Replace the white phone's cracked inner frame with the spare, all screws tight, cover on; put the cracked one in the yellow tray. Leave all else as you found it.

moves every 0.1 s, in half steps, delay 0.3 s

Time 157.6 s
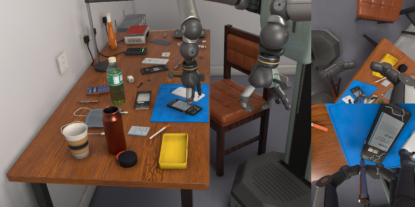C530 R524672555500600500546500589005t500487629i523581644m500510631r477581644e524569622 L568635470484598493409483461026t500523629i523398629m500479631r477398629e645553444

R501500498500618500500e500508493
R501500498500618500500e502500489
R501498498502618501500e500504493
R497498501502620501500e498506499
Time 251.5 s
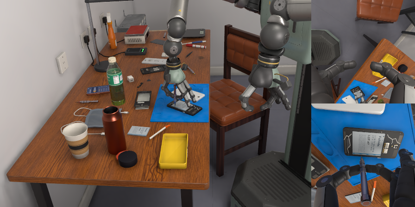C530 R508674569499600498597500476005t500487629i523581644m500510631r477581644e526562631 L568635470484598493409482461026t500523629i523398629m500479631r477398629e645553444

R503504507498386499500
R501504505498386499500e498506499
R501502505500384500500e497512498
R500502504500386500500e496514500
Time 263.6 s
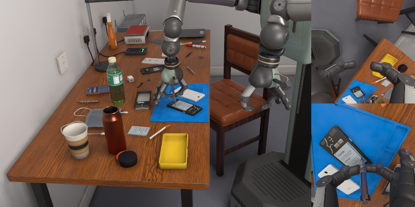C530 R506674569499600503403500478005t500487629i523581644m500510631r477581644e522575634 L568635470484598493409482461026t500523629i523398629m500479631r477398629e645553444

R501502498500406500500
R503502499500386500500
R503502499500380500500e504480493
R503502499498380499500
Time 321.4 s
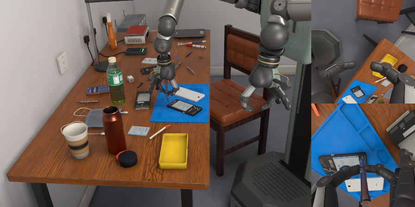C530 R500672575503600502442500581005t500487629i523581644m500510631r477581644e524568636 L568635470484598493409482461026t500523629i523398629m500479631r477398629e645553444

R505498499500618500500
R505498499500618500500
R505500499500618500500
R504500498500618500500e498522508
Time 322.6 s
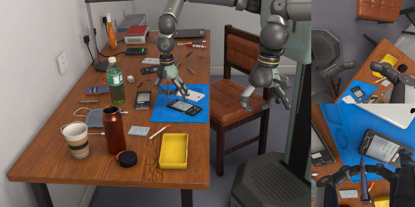C530 R500672574498600497583500445005t500487629i523581644m500510631r477581644e523576642 L568635470484598493409482461026t500523629i523398629m500479631r477398629e645553444

R497498501500618500500e500490484
R498500503500618500500e499496486
R498498503500618500500e500494481
R498498503500618500500e499498486
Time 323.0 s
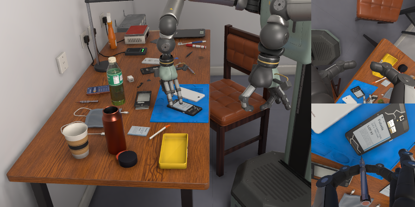C530 R500672573496600499508500400005t500487629i523581644m500510631r477581644e523574640 L568635470484598493409483461026t500523629i523398629m500479631r477398629e645553444

R497498505500620500500e500494484
R499498506500620500500
R501498505500618500500e497516498
R501500505500612500500
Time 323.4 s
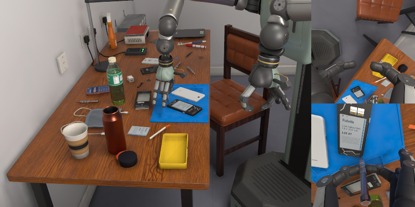C530 R499672574498600502428500430005t500487629i523581644m500510631r477581644e523573637 L568635470484598493409483461026t500523629i523398629m500479631r477398629e645553444

R502498504500570500500
hold
R502498501
hold
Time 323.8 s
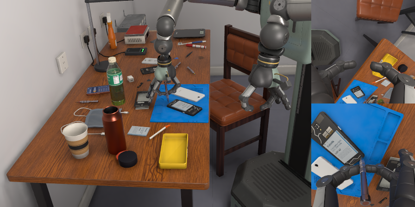C530 R499672575500600503401500487005t500487629i523581644m500510631r477581644e523576638 L568635470484598493409482461026t500523629i523398629m500479631r477398629e645553444

R502500501
R502508501
R501514503
R501510503
R502502501502492501500
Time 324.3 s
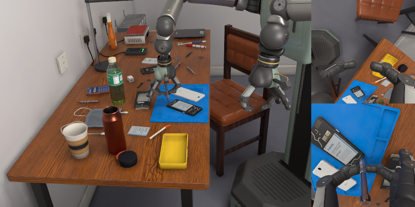C530 R499672575500600503401500488005t500487629i523581644m500510631r477581644e522577638 L568635470484598493409483461026t500523629i523398629m500479631r477398629e645553444

R502502501502452501500e501488494
R501502498500406500500
R504502498500384500500e504476493
R504502500500380500500
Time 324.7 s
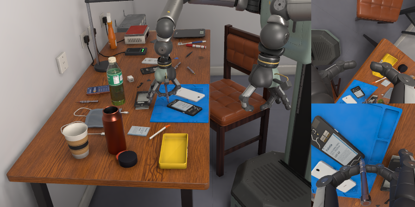C530 R499673575499600504402500481005t500487629i523581644m500510631r477581644e522576637 L568635470484598493409482461026t500523629i523398629m500479631r477398629e645553444

R504502500500380500500
R504502500498382499500e505478496
R504502500498380499500
R506502501500378500500
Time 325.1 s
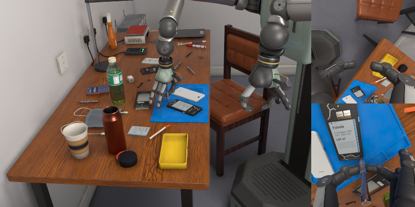C530 R499673574496600502458500409005t500487629i523581644m500510631r477581644e523571637 L568635470484598493409482461026t500523629i523398629m500479631r477398629e645553444

R506502501500378500500
R505502503500380500500e506478494
R505502503500382500500
R507502504500380500500e507476488
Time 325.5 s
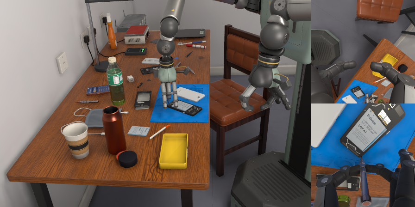C530 R500673573497600499535500406005t500487629i523581644m500510631r477581644e525567637 L568635470484598493409482461026t500523629i523398629m500479631r477398629e645553444

R506502506498382499500e504488493
R503502507498384499500e501498498
R503502507500386500500e498504499
R501502505500386500500e497510498
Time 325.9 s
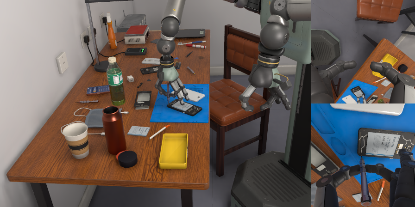C530 R501673574498600497595500468005t500487629i523581644m500510631r477581644e526562635 L568635470484598493409482461026t500523629i523398629m500479631r477398629e645553444

R501502505500386500500e497510498
R500502507500386500500e497510498
R499502506500386500500
R500502504498388499500e496510491
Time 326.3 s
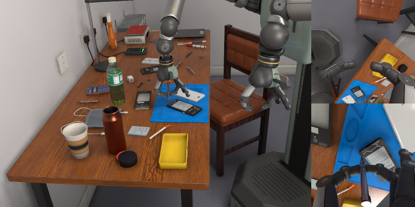C530 R501673574501600497587500550005t500487629i523581644m500510631r477581644e526562636 L568635470484598493409482461026t500523629i523398629m500479631r477398629e645553444

R498502503500384500500e494516494
R498502503500384500500e495514492
R499502502500384500500e494520494
R499502502500382500500e495516492
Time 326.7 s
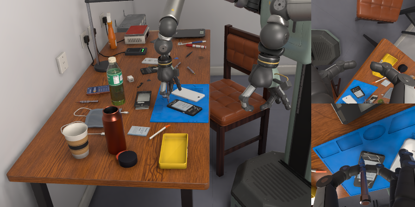C530 R500673575503600499510500600005t500487629i523581644m500510631r477581644e525564635 L568635470484598493409482461026t500523629i523398629m500479631r477398629e645553444

R497502501500382500500
R498502499500382500500
R500502500500408500500
R501502503500454500500
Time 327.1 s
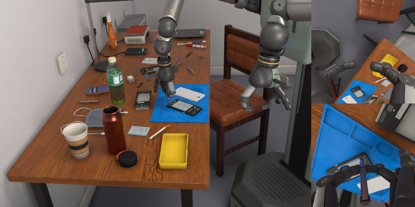C530 R499673575502600502438500578005t500487629i523581644m500510631r477581644e525565634 L568635470484598493409483461026t500523629i523398629m500479631r477398629e645553444

hold
hold
hold
R502494501
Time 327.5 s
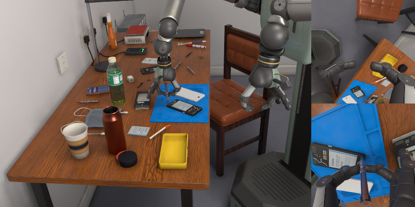C530 R499673575501600503407500536005t500487629i523581644m500510631r477581644e526562631 L568635470484598493409482461026t500523629i523398629m500479631r477398629e645553444

R502486501500508500500
R503486502500548500500
R505494503500594500500e488538521
R505498503500614500500
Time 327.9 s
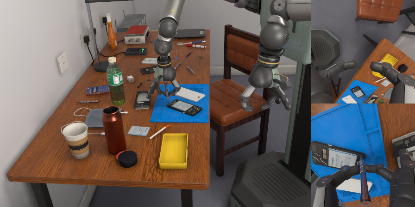C530 R499672575501600503408500538005t500487629i523581644m500510631r477581644e526561632 L568635470484598493409483461026t500523629i523398629m500479631r477398629e645553444

R504500505500618500500
R505500503500618500500
R506500501500618500500e496522514
R505498499500618500500
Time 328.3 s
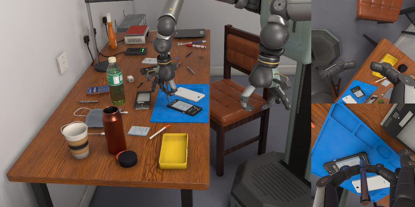C530 R500672575503600501461500592005t500487629i523581644m500510631r477581644e524569637 L568635470484598493409483461026t500523629i523398629m500479631r477398629e645553444

R505498499500620500500e498516508
R505498499500618500500
R504498498500618500500
R502500497500618500500
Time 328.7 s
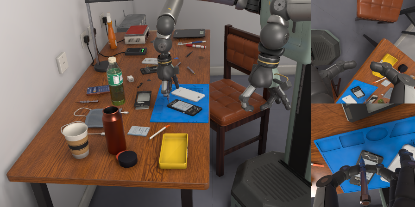C530 R501672575503600498547500588005t500487629i523581644m500510631r477581644e524573641 L568635470484598493409483461026t500523629i523398629m500479631r477398629e645553444

R502500497500618500500e497518501
R502498497500618500500e499504495
R501498498500618500500e501488491
R499498497500618500500
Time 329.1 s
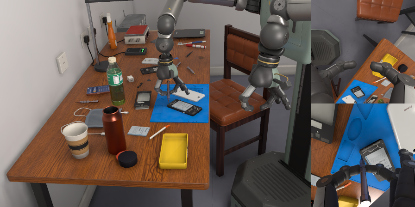C530 R501672574500600496598500519005t500487629i523581644m500510631r477581644e523577643 L568635470484598493409482461026t500523629i523398629m500479631r477398629e645553444

R498498499500618500500e499496486
R497498501500620500500e499494486
R498498499500618500500e500490481
R497498501500620500500e500488484
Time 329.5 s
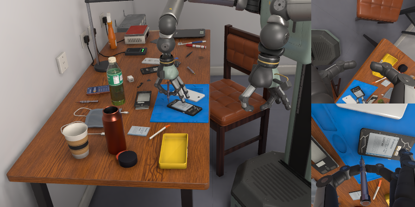C530 R500672574497600497576500435005t500487629i523581644m500510631r477581644e523576642 L568635470484598493409483461026t500523629i523398629m500479631r477398629e645553444

R496498502500620500500e500490484
R498498503500618500500e500492484
R498498503500620500500e499496486
R498498503500620500500e499498486
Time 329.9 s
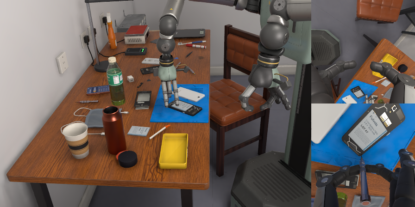C530 R499672574497600500487500401005t500487629i523581644m500510631r477581644e523574639 L568635470484598493409482461026t500523629i523398629m500479631r477398629e645553444

R500500504500618500500e500498488
R501498505500618500500
R501498505500610500500
R501498505500570500500
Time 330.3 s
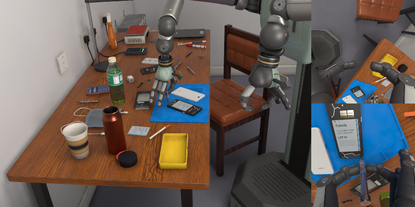C530 R499672574498600503420500439005t500487629i523581644m500510631r477581644e523573637 L568635470484598493409483461026t500523629i523398629m500479631r477398629e645553444

R501498503500524500500e500500493
hold
R502498501
R502500501
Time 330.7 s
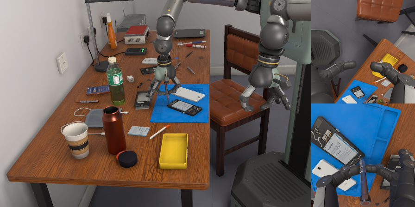C530 R499672575500600503401500488005t500487629i523581644m500510631r477581644e523575637 L568635470484598493409483461026t500523629i523398629m500479631r477398629e645553444

R502508501502500501500
R503516502
hold
R502502501500492500500
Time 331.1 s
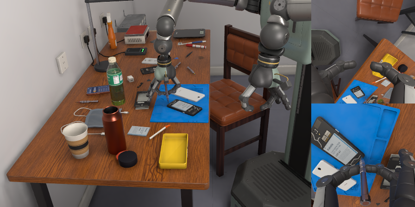C530 R499672575500600504401500488005t500487629i523581644m500510631r477581644e523575637 L568635470484598493409482461026t500523629i523398629m500479631r477398629e645553444

R502502501500450500500
R501502498500406500500e502486497
R501502498500384500500
R503502499500380500500e504478493
